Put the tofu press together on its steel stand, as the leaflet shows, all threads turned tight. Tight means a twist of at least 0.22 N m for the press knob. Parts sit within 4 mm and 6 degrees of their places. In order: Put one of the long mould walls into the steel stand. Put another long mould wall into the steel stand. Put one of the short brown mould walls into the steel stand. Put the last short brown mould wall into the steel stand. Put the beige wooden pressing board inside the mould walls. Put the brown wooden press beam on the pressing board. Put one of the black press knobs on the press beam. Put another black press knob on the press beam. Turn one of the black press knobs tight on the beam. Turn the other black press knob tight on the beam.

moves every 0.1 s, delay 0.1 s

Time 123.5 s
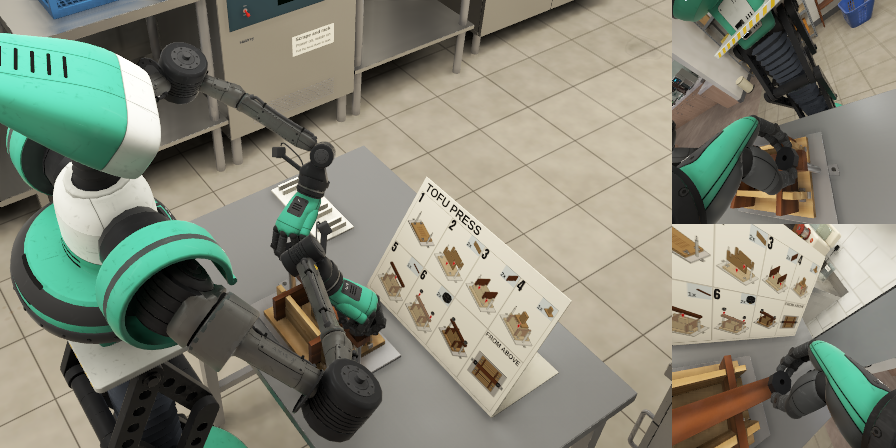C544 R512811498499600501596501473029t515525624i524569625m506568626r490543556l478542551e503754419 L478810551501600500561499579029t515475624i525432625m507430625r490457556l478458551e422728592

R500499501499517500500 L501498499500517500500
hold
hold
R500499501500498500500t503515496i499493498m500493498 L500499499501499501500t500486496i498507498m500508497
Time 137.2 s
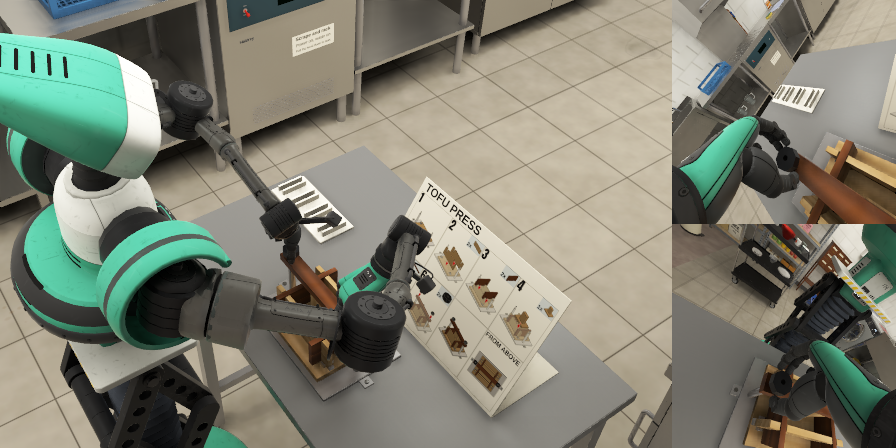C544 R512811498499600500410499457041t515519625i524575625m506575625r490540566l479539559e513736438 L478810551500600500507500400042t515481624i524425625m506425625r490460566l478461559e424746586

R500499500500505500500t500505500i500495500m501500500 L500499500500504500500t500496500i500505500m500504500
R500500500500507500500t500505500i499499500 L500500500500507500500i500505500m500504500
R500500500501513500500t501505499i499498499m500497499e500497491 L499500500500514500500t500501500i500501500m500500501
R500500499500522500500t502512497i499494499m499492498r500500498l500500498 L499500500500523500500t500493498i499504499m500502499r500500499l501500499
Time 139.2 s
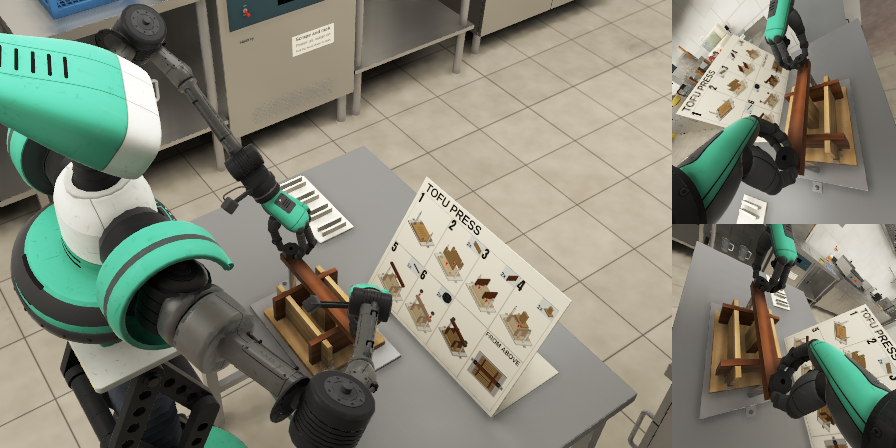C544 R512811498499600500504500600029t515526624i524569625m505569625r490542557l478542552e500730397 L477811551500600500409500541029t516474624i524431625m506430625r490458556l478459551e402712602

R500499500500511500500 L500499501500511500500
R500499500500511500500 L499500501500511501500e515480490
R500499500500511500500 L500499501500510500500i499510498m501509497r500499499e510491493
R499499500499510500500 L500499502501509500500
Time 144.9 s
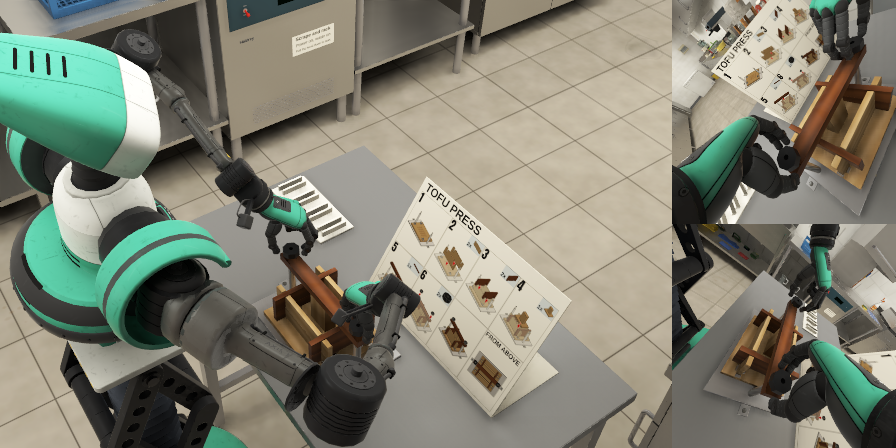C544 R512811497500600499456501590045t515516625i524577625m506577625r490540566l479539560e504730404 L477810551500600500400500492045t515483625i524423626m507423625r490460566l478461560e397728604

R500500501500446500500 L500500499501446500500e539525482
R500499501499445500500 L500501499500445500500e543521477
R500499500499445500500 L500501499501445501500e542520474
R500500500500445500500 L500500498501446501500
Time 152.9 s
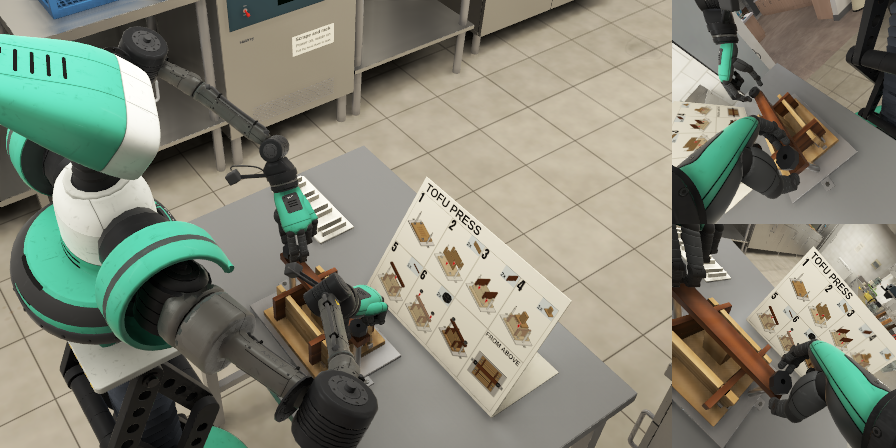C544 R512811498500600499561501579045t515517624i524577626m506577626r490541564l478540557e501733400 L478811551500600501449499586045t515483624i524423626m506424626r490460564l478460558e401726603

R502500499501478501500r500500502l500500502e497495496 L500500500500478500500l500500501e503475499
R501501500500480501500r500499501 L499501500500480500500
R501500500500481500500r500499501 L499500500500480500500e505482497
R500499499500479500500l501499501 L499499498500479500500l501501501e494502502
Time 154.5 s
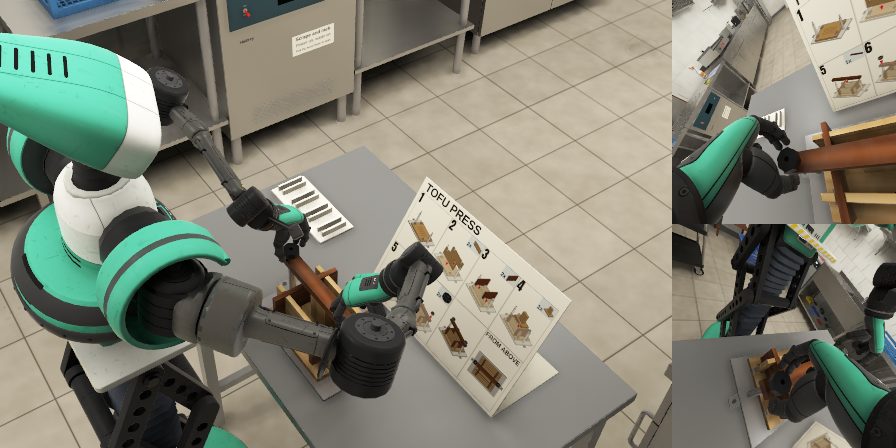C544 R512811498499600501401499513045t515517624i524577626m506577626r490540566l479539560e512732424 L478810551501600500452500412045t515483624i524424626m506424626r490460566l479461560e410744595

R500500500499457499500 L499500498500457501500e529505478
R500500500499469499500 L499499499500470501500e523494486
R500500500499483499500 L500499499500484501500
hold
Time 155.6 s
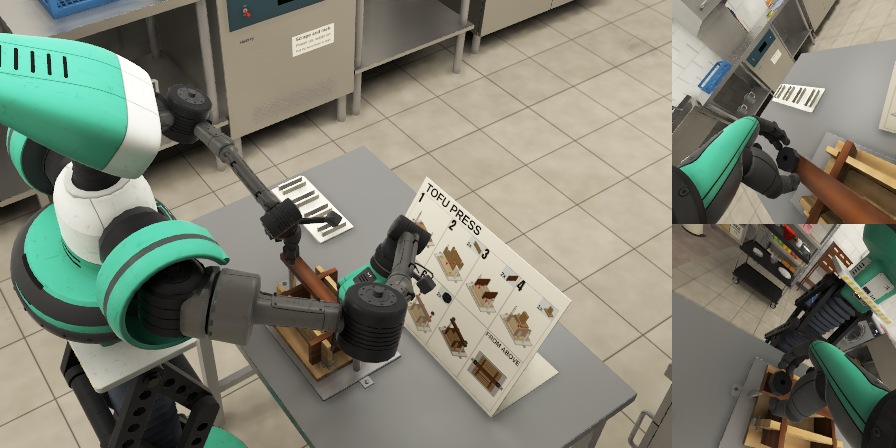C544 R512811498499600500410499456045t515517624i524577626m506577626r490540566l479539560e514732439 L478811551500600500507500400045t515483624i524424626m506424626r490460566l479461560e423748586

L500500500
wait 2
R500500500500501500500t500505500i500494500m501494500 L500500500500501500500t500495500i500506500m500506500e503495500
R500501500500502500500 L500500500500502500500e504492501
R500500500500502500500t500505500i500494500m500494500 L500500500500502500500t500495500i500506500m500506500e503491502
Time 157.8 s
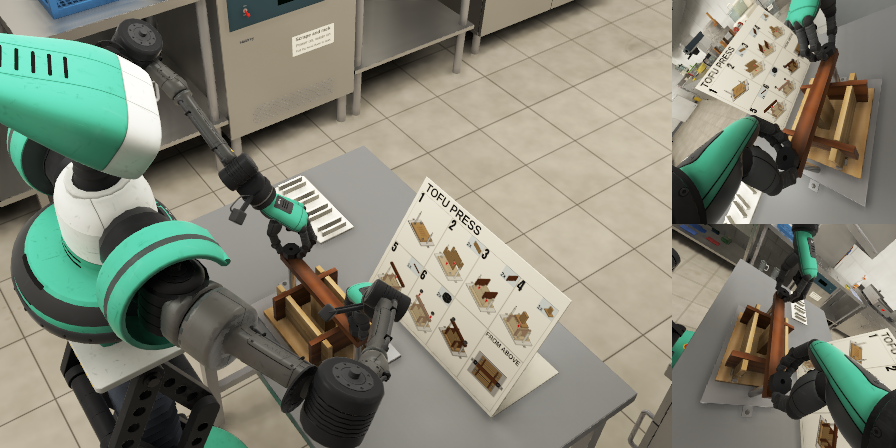C544 R512811498499600499480500598029t514525624i524569626m506570625r490541557l479540553e502728401 L478811551500600501402500519029t517475624i524432626m506431625r490460558l479460553e398720604

R499499500500511500500t503516496m500493498 L499499501500510500500t499483496r499499499l500499499
R499499500500511500500t503512498i499491498m500495499r500501499 L499499501500510500500
R499499500500511500500r500502499 L499500501500510501500
R499499499500510500500t503512497 L499500501500510501500r500498499
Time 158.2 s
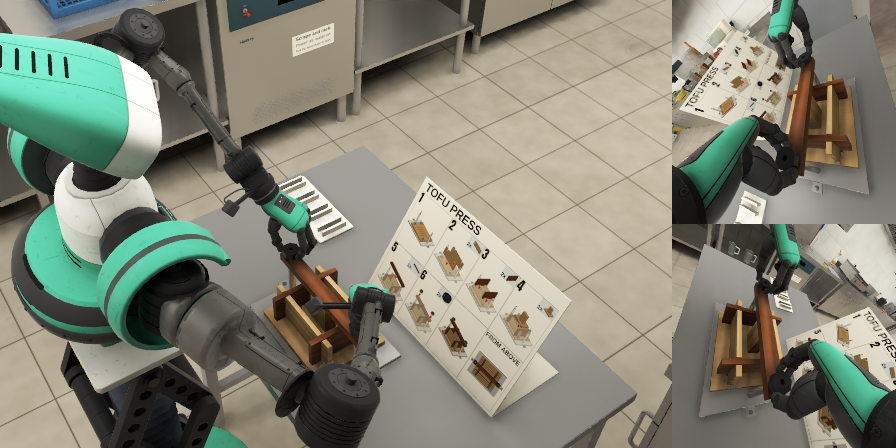C544 R512811498499600500500500600029t514525624i524569626m506569625r490542556l478541551e501728399 L478811551501600501407501538029t516475624i524432626m507431625r490459557l478459551e400715603

R499499499499510500500t503513497 L499500501500510500500
R499499500499511500500i498490497m500494498 L499500501500510500500
R499499500500511499500t503515496i498489497m500493498 L498500501500510501500e518478488
R499499500500510500500t503512497i498491498m500495498 L499500502500510501500e513486491
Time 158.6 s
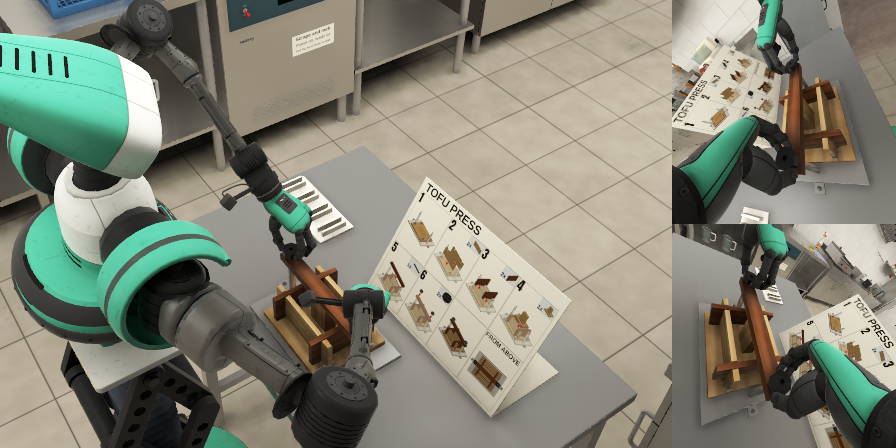C544 R512811498499600499516501599029t514525624i524569626m506570625r490543556l478541551e500728398 L478811551501600500414501551029t516475624i524432626m507431625r490457556l478458551e406706600

R499499500500510500500 L500500502501510500500
R499499500500510500500 L500500502501510500500e497507503
R499499500500510500500 L500499501500510500500e487519510
R499499500500510500500t503514496i498489497m500493498 L499499501499510500500
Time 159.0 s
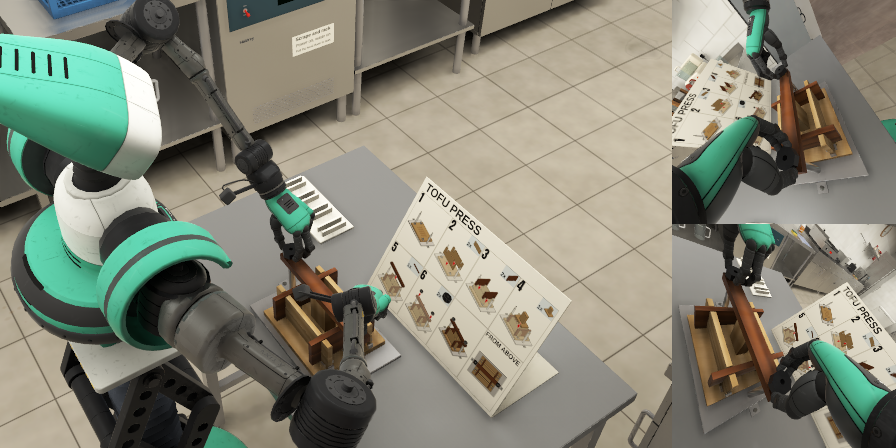C544 R512811498499600500530500595030t515525624i524569626m506570625r490543556l478541551e500729397 L478811551501600501423500564029t516475624i524432626m507431625r490457556l478458551e409704598

R499499500500510500500t503516496i498488497 L500499501499510501500
R499499500500510500500t503512497i499490497m500495498 L500499501500510501500
R499499500500510500500 L500499501500510500500
R499499500500510500500 L500499501500510500500
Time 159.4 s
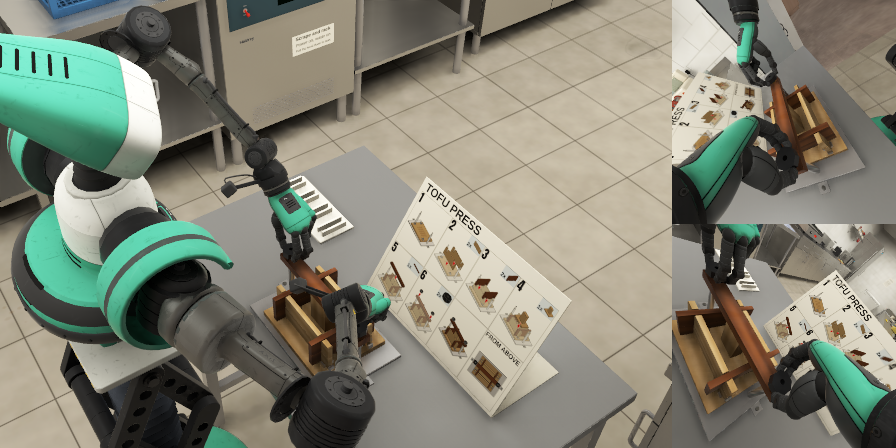C544 R512811498499600500544500590029t515525624i524569626m506570625r490543556l478541551e500730397 L478811551500600501433500574029t516475624i524432626m507431625r490457556l478458551e403714602

R499499500499510500500t503513497m500494499 L500499501500510500500
R499499501499510500500t503515496i498489497m500493498 L500499501500510500500
R499499500500514500500t503513497i498490498m500494499 L500499501500514500500
R499499500500530500500t503514497e508507514 L500499501500530500500e510517496
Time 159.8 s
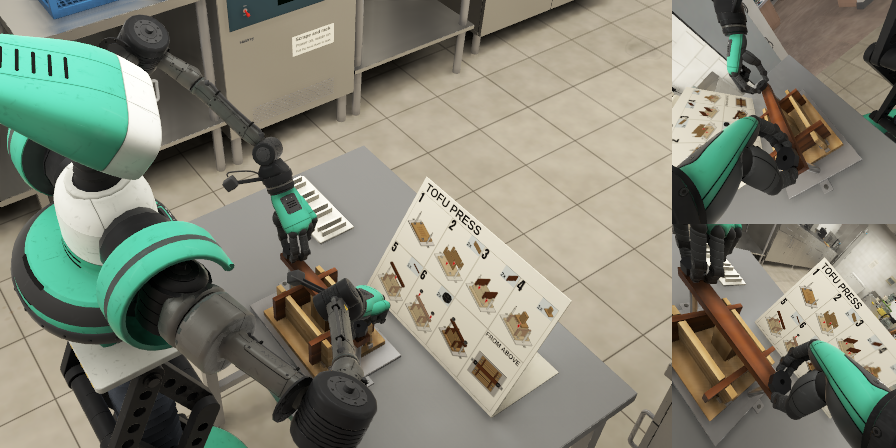C544 R512811498499600500557501582029t515525624i524569625m507569625r490543556l478541551e500732398 L478811551500600501445499584029t516475624i524432626m507431625r490457556l478458551e402719603

R499499501500546500500t503516496i498489497m499494498 L500499501499546500500
R499499501500553500500t503517495i498488496m499492497 L501499501499553500500e534516485
R500499501499555500500t503518495i498487497e517523546 L501499501499555500500
R500499501499555500500 L501499501500555500500
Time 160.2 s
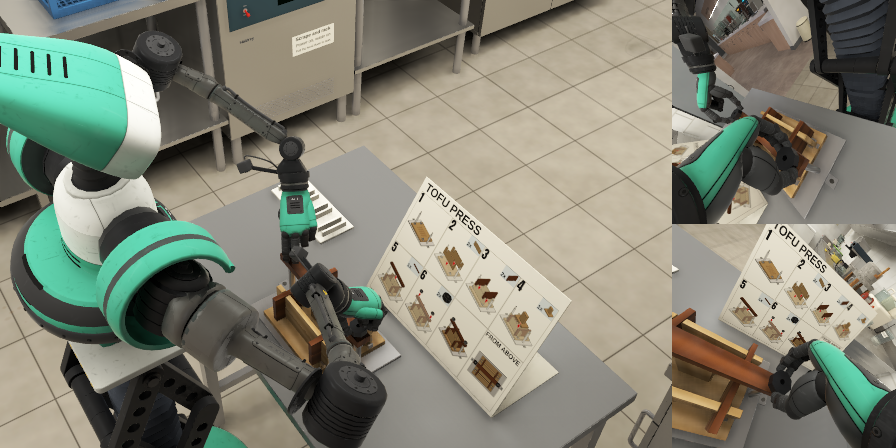C544 R512811498499600501593501537029t515525624i524569625m506569625r490543556l478541551e505737408 L478811551501600501500499600029t516475624i524432626m507431625r490457556l478458551e410727599

R500499501499553500500 L501499501500552501500e541504473
R500499501499542500500 L501498500500542501500
R500499501499529500500e502510526 L501498500500530500500
R500499501499516500500 L501498500501516500500
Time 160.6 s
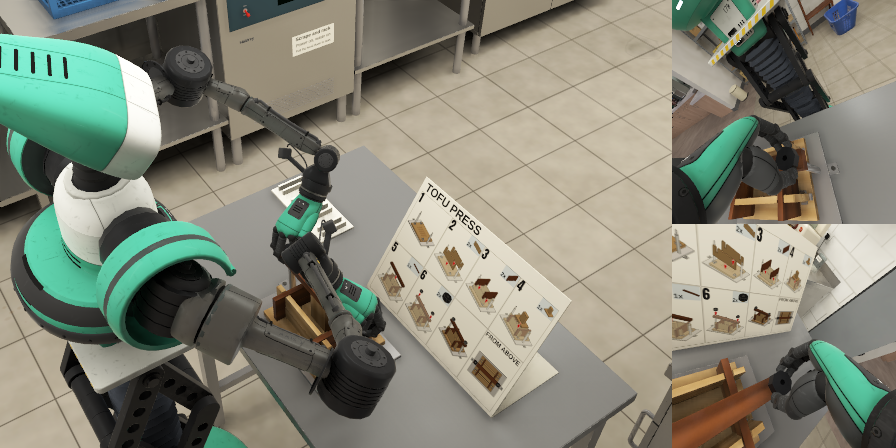C544 R512811498499600501594501466029t514525624i524568626m506569625r490543556l478541551e509747425 L478811551500600500566500575029t516475624i524432626m507431625r490457556l478458551e426729590

hold
hold
R500499500499498501500t503513497i499492498m500495499 L501499500500499500500t500487497i499508498m499507498
R500499500500497500500t501504499i500498499m500499499 L501499501500498500500t500496499i500502499m500502499
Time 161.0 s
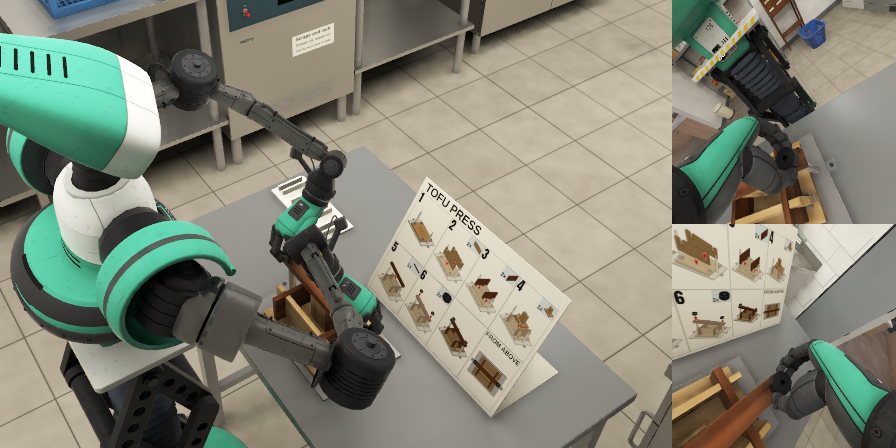C544 R512811498500600500588500453029t514525624i524568626m506569625r490543556l478541551e509748429 L478811551500600501576499565029t516475624i524432626m507431625r490457556l478458551e428729587

R500499500500496500500t500499500i500501500m500501500 L500499501500495500500t500501500i500499500m500499500
R500499501500493500500t500499500i500501500m500501500 L500499500500492500500t500502500i500499500
R500499501500486500500t499498500i500502500m500502500 L500499500500486500500t500502500i499499500m500499500
R500500500500478500500t500498500i500502500m500503500 L500499500500478500500t500503500i499498500m500498500
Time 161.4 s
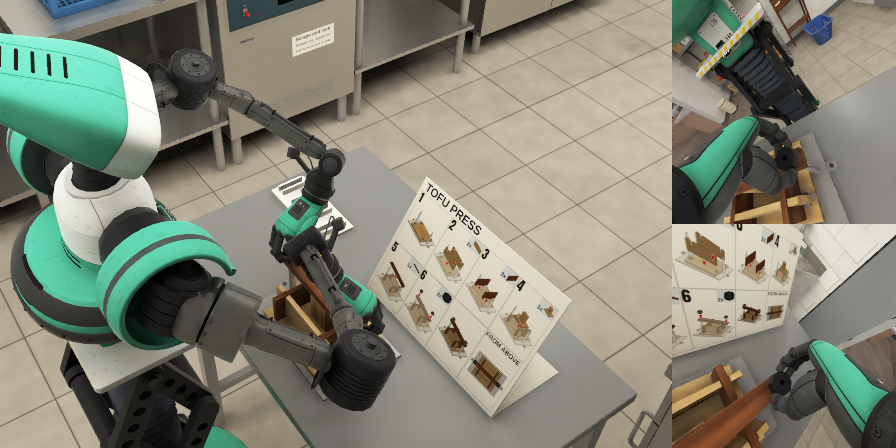C544 R512811498500600500591500459032t514523624i524570626m506570625r490543556l478541551e509747428 L478811551500600501572499570032t515477624i525430626m507429626r490457556l478458551e427729588

R499500500500465500500t500494500i500507500m500506500r500499502l500499501 L500500500500464500500t500506500i499493500m500494500r500501502l500501501e476497518
R499500499500453500500t500495500m500506500r500498504l500499503 L500500500500451500500i499493499m500494499r500502504l501502503
R499499498500447500500t501497500i500504500m501503500r500497505l501498506 L499499500500444500500i500496499m500497499r500503505l501502505e458492525
R499499498501446500500r500499506 L498499500500444500500i500499500r500501506
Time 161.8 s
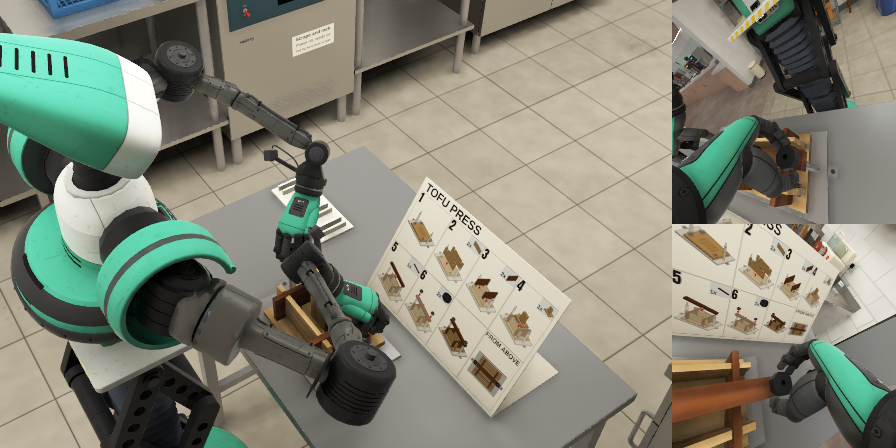C544 R512811498499600499600501507043t514518624i524576626m506576625r490542558l478541552e508741416 L478811551500600501529499596043t515482624i524424626m507423625r490458558l478460552e417728595

R499500499501448500500 L498500500500446499500i500501500m500501500e464485516
R499500499501451500500r500500504l500500502 L499500500500449499500r500500504l500500502
R501499499501463500500r500500502l500500502 L499499499499462499500i500501500r500500502
R502500499501479501500r500500502e494495491 L499500499499479500500r500500502l500500502e498480500
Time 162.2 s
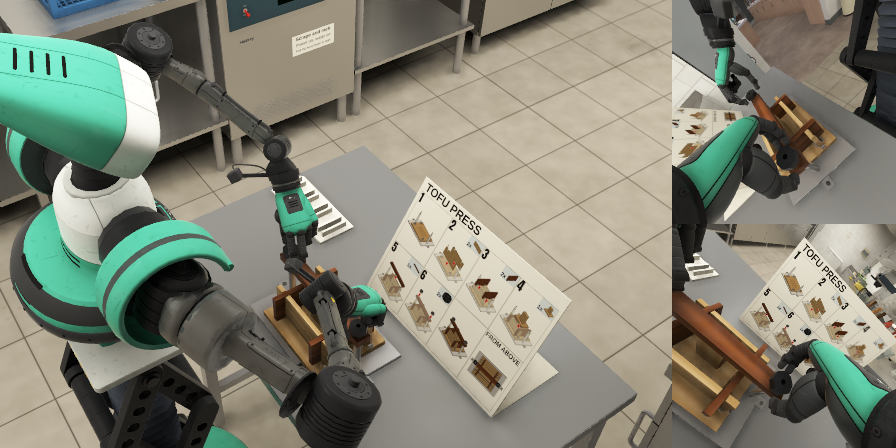C544 R511811498500600499567501574045t515517624i524577626m507577625r490541564l479539557e501732400 L478811552500600502452498588045t515483624i524423625m507423625r490459564l479461557e403721603

R501500500500489501500l500500502 L500500500500488500500
R500500500500492500500e501494499 L501500500500491500500l500500502
R500499500500492500500 L500500500500491500500
R500499500500492500500 L499500500500491500500
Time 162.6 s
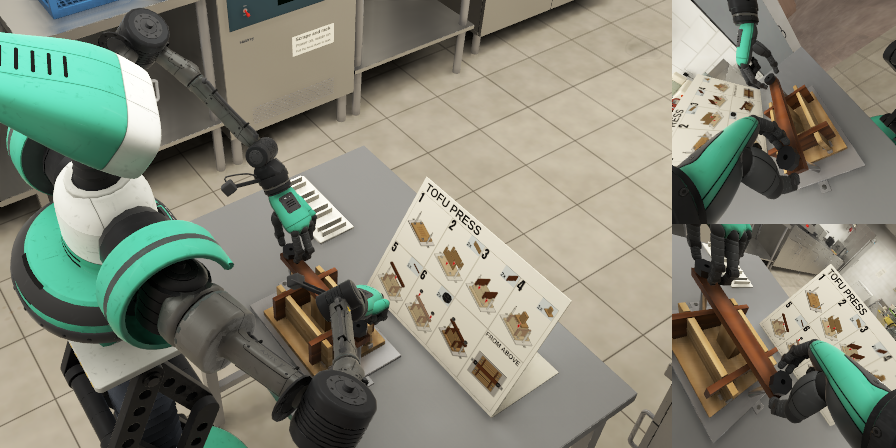C544 R512811498500600499548501588045t515517624i524577626m507577625r490541566l478539559e500730398 L478811551500600501432500574045t515483624i524424625m507423625r490459566l478461559e403714602

R500499499500492500500 L499499500500491500500l501500500
R500500499501491500500 L500500499500492500500
R500500500500491501500 L499500500501492501500e515476489
R501500500500492501500 L499500500501491501500
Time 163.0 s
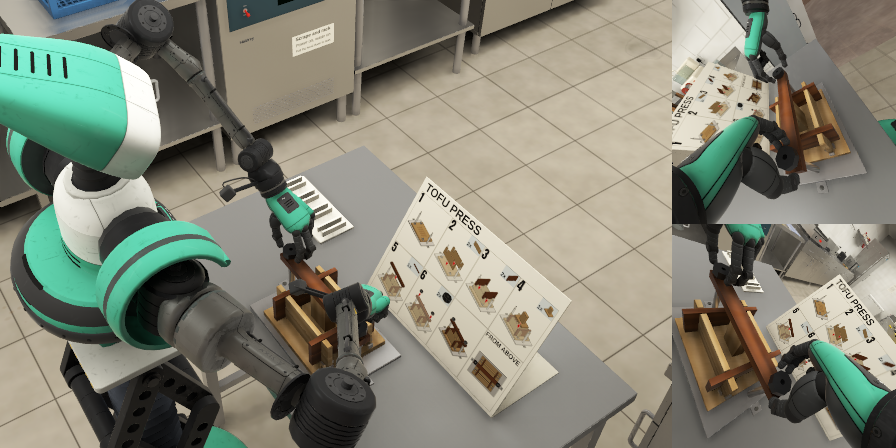C544 R512811498500600500536500593045t515517624i524577626m507577625r490541566l478539560e500729397 L478811551500600500423500564045t515483624i524424625m507423625r490459566l479461559e407707600

R500500500500492500500 L500500499500491500500e494504504
R499500500500491500500 L500500499499491500500
R499500500500488500500 L500499500500488500500
R500500500500480500500 L500500501500479500500
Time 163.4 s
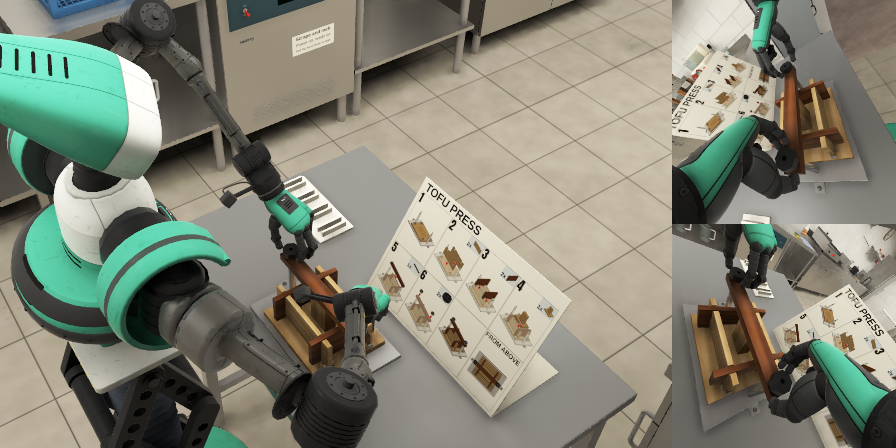C544 R512811498499600500524500597045t515517624i524577626m507577625r490541566l478539560e500728398 L477811551500600500416500554045t515483624i524424625m507423625r490459566l479461559e406707600

R501499500500473500500 L500500502501470499500
R501500500500469500500 L501499502501466499500
R501500500500465500500 L501499500500463499500
R500500500500460500500 L501499499500460499500
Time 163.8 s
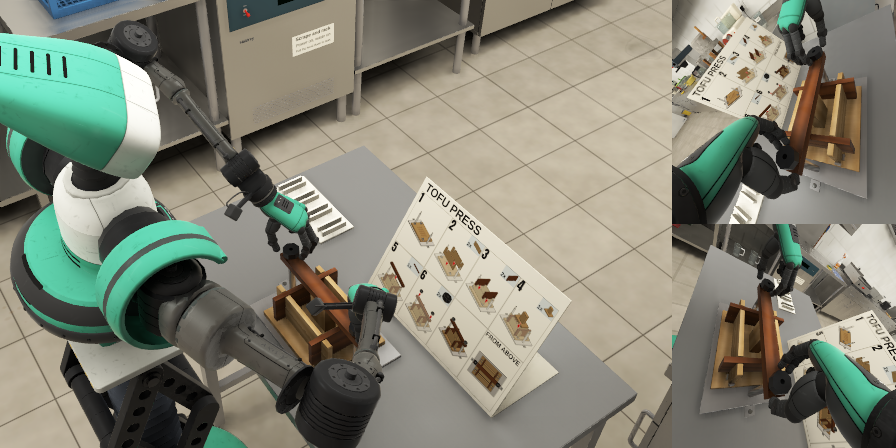C544 R512811498499600499489501599045t515517624i524577626m507577625r490541566l478539560e502727400 L477811551500600501402499518045t515483624i524424625m507423625r490459566l479461559e395725605

R500499500501456500500 L501500499500456500500
R500499500501452500500 L500500499500450500500e531523487
R500500501500448500500 L500500499501446500500
R500500501500445500500 L501500499501444501500e544523476
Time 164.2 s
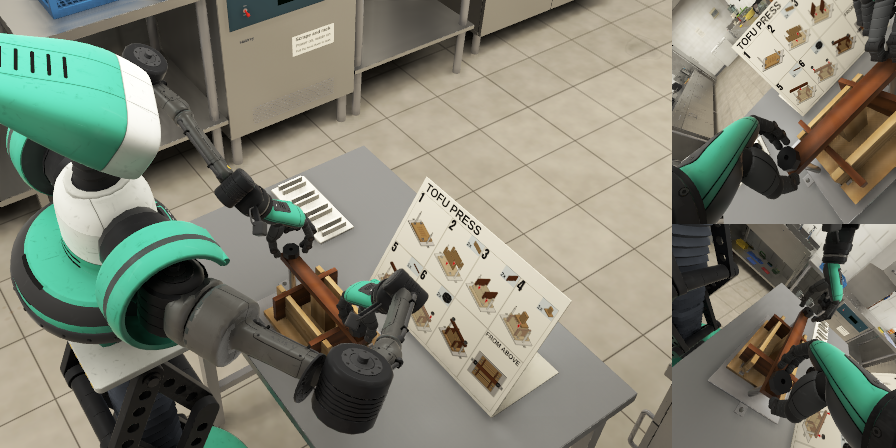C544 R512811498500600500432500573045t515517624i524577626m507577625r490541566l478539560e507730410 L477811551500600499411500454045t515483624i524424625m507423625r490459566l479461559e401736601

R501500501500445500500 L500501498500443501500e543522472
R501500500499446500500 L500500498501444501500
R500500500499449499500e507500543 L499500498501451501500e530518473
R500499500499459499500 L499500498500471501500
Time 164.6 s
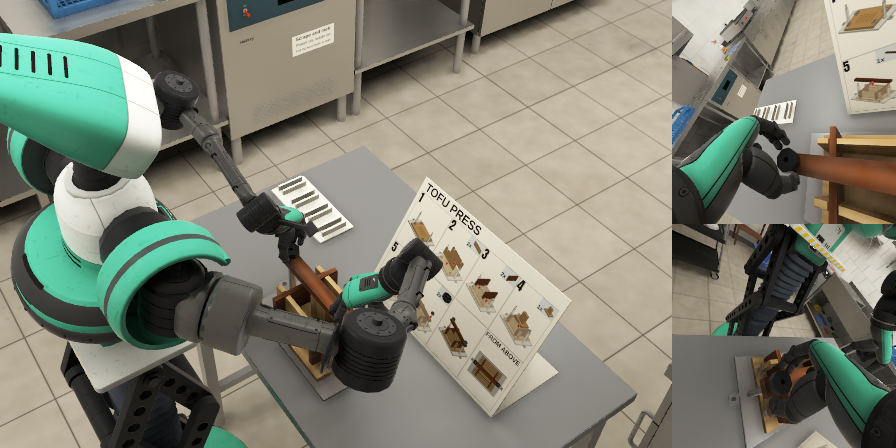C544 R512811498499600501400499503045t515517624i524577626m507577625r490541566l478539560e513733429 L478811551501600500474500403045t515483624i524424625m507423625r490459566l479461559e417746591

R500499500499472499500
R500500500500486499500
R500500500
L500500499
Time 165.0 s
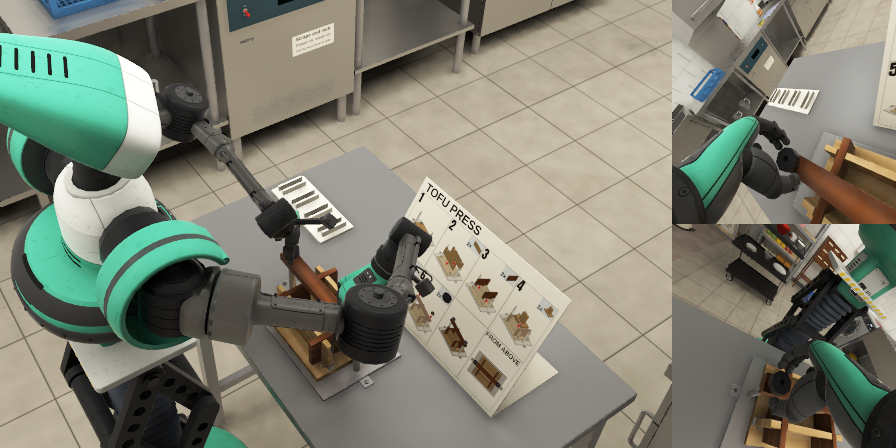C544 R512811498499600500408499460045t515517624i524577626m507577625r490541566l478539560e514732438 L478811551501600500499500400045t515483624i524424625m507423625r490459566l479461559e421748587

hold
hold
R500500500499501500500t500501500i499497499m500499500 L500500500500501500500t500499500i500501500
R500500500500502500500t500505500i499493499m500495500 L500500500500502500500t500495500i500505500m500504500
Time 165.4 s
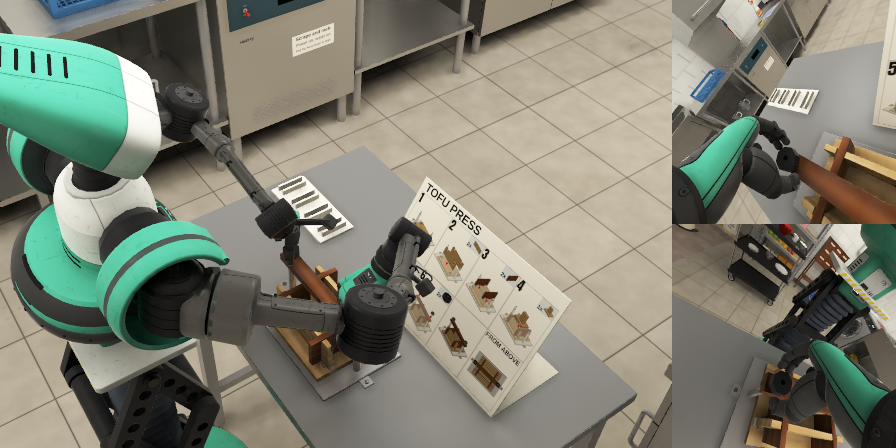C544 R512811498499600500409500459045t515517624i524577626m507577625r490541566l478539560e514732438 L478811551501600500499500400045t515483624i524424625m507423625r490459566l479461559e421748587

R499500500500502500500i500494500 L500500500500502500500
R499500500500503500500t500504500i500496500m500495500 L500500500500503500500i500505500m500504500
R500500500500505500500t500504500i500496500m500495500 L500500500500505500500t500496500i500505500m500504500
R501500500500507500500i500495500m500495500 L500500500500507500500i500505500m500504500
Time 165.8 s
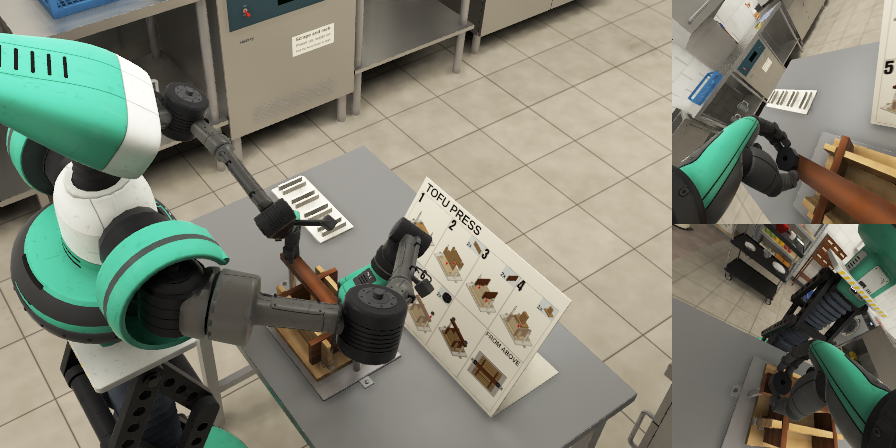C544 R512811498499600500407499462035t515522624i524571625m507572625r490541566l478539560e514732438 L478811551500600500496500400036t516479624i524429625m507427625r490459566l479461559e421748587

R500499500500514500500t500500501i500501500m499500500 L499499500500513500500t499500500i500505500m500504500
R500500500500522500500t501506499i500497499m500496498l501500499e499497484 L499500500500522500500t499502500i500499500m500504500e492487511
R500500499500535500500t502514496i499494498m500493497r500500497l501500497 L499500500500537500500t499496499i500502499m500501500
R500500499500546500500t503520495i499490498m500490497 L500500500500549500500t500486498i499506499m500502499r500500498l500500498
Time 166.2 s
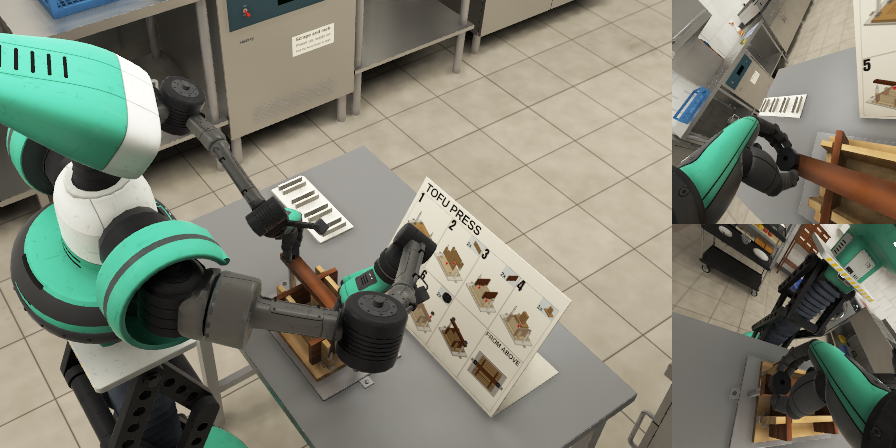C544 R512811498499600500402499482032t514523625i524570625m506570625r490541566l479539560e514732434 L478811551500600500476501403033t516479624i524431626m507432625r490459566l479461559e419745590

R499499499501551500500t503516496i499492498m499492498r500500497l501500497e491497456 L499499500500555500500t501480496i499509498m499505498r500500497e465472526
R499499499501553500500t503517495i498491498m499491497r500500497l501500498 L499499500500556500500t502479494i499510497m499507497l501500497
R499499499500553500500t503518495l500500498 L500499500499557500500t501481495i499511497r500500497e461473519
R500499499500552500500r500500497l500500498 L500499500499556500500t501480495i498513497m500509497r500500497l501499498
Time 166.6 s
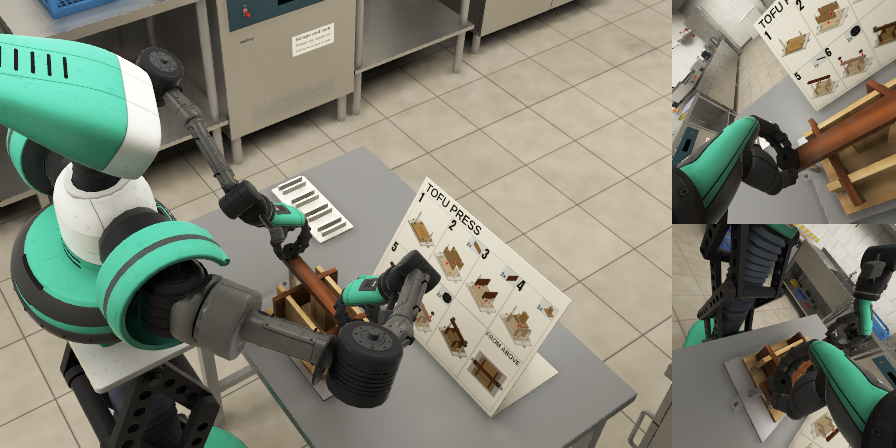C544 R512812498500600500414500551030t514524624i524569625m506569625r490540562l479539556e510731417 L477811551500600501415500447029t516476624i524431625m506432625r490459563l479461557e406734600

R500499500501548500500l500500498 L499499500499551500500l500500498e479470509
R500499499501543500500r500501497l500501498 L499500500499546500500r500500497l500500498
R500499499501535500500t502515496i499492498m500493498l500501498 L500500500499538500500
R499499500500523500500t502516496i499491498m500492498r500501498 L500499500499525500500t501482495i499514496r500499497l500499498
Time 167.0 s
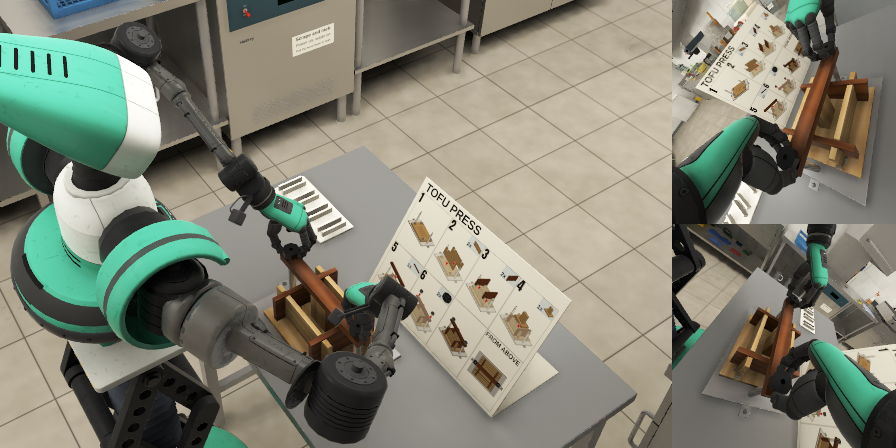C544 R512812498499600499468500595029t515525624i523569625m506569625r490540559l479540553e504728403 L477811551500600501402499521029t516475624i524431626m506431625r490460560l479460554e397722604

R500499500500514499500t502517496i499490498r499501498l500501499 L499499500499515500500e514477494
R500499500500511499500t502512497i499493498m500494498l500501499e498496496 L499500500499511500500t501483496i499513497r500499498l500499498
R499499500500511500500t501511497r500501499 L499500499500511501500t501481495i498513497
R499499500500511500500r500501499l500501499 L498500500500511501500r499499499l500499499e522473487
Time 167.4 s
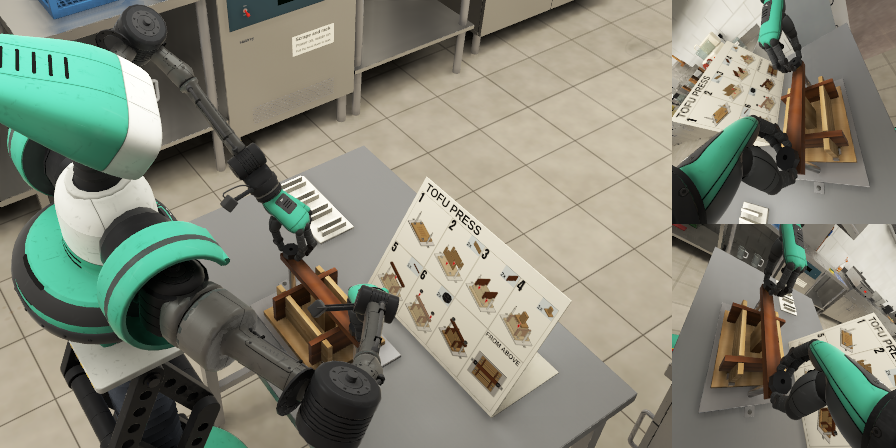C544 R512812498499600500492500600030t515524624i524569625m506569625r490542557l478541552e502728399 L478811551501600500411500546029t515475624i524431626m506432625r490459558l479460553e402712602

R500499500500510500500i499494499 L498500500500511501500l500499499e518479488
R500499499500510500500 L499500501501510500500t503481495i498514496r499499499e509491494
R499499500500510500500 L499500500501510500500e500504501
R499499500500511500500t501514497i499492498e497505496 L499499499500511500500e490521509
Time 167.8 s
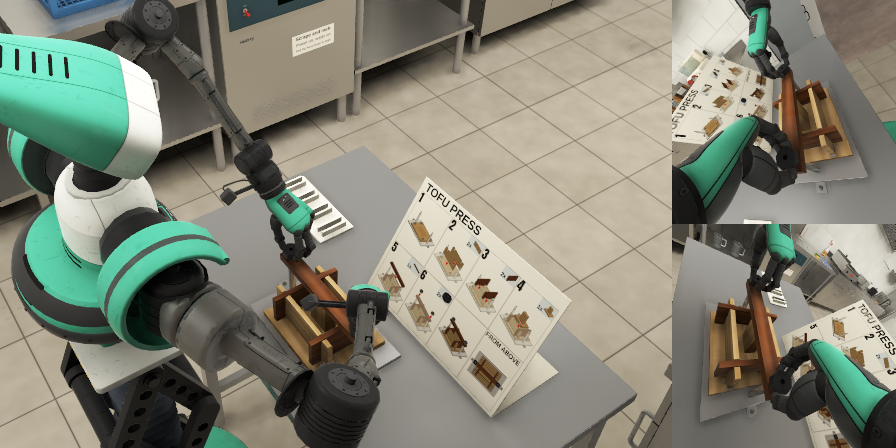C544 R512812498499600500509500600030t515524624i524569625m506569625r490543556l478542551e501727398 L478811551501600501421500561029t515475624i524431626m506432625r490458556l478458551e409704598

R499499500499515500500r500501500 L499499499499516501500
R499499500499524500500t502512498i499494499m500495499e495512496 L499499500500527501500e482545512
R499499500500533500500 L499499501500536500500t501482495i499512497m500507498r500499500
R500499500500535500500t503514497e499516502 L499499500499531499500t500482495i499513497m500508498
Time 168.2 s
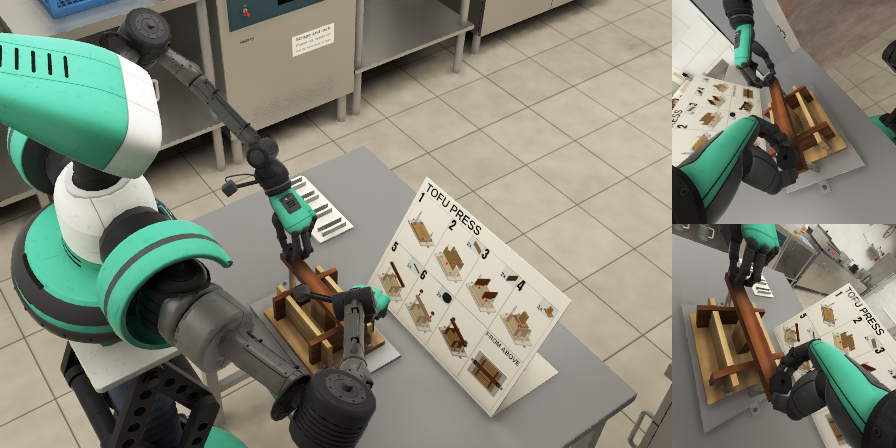C544 R512812498499600499532501595030t514524624i524568625m506569625r490543556l478542551e499730397 L478811551500600501439499579029t516475625i524431626m506432625r489458556l478458551e403717602

R500499500500530500500t504515497i499492498m500492498 L499499500499516500500t500481494m500508497
R500499500500521499500t504513497i499493498m500493498 Li498514496
R501499500500510499500t504515497i498492498
R500499500500503500500t505517495i498492498m500492497 L499498500500500500500
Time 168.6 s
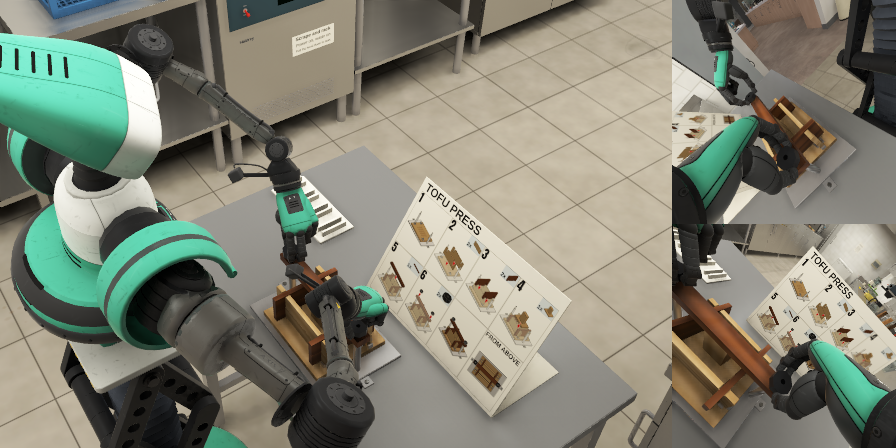C544 R512812498499600500568500573030t513524624i524568625m506570625r490543556l478542551e499736399 L478811551500600500463500593029t516475624i524431626m506432625r490457556l478458551e404724602

Rt505519495i498492498
hold
R500498500500504500500 L499499500500504500500
R500499500500512500500 L499499500500512500500
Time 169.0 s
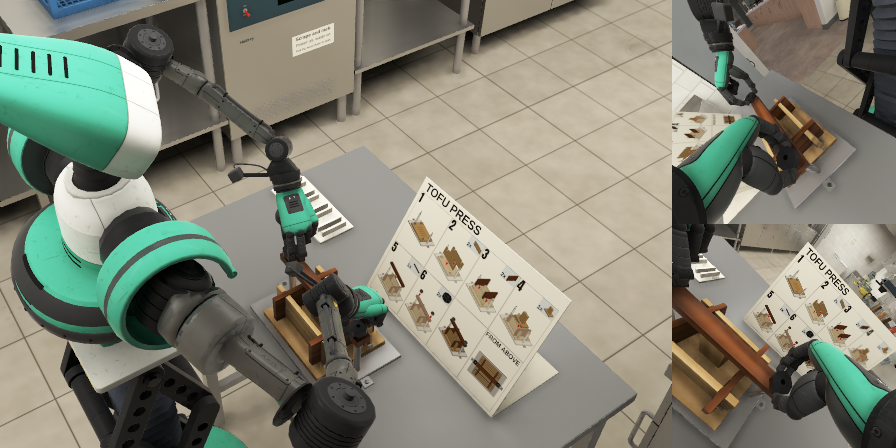C544 R512812498499600500570500571029t513524624i524568625m506569625r490543556l478542551e500736399 L478811551500600500463500593029t516475624i523431626m505432625r490457556l478458551e404724602

R500499500499526500500 L499499500501525500500e518505493
R501499500499542500500t506518495i498491498m499491497 L500499500501542500500
R501499500500549500500 L500499500500549500500t498481495e537507482
R501499499500546500500e510523538 L499499500500546501500
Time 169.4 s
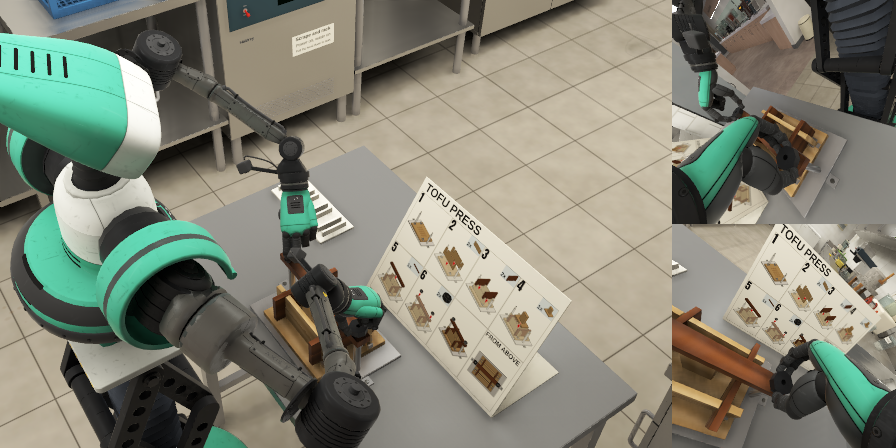C544 R512811499499600500591501542028t513525624i524567625m507570625r490543556l478542551e502741405 L478811551501600501498499600028t518475624i523431626m505432625r490457556l478458551e410727599

R501499498499533500500 L499498501501533501500
R500499497498516500500t509517495i498494498 L498498501501516501500t493482495i499516496
L497499501501505500500
Rt512518495i498495498 L497499501501502500500t491483495m501507498
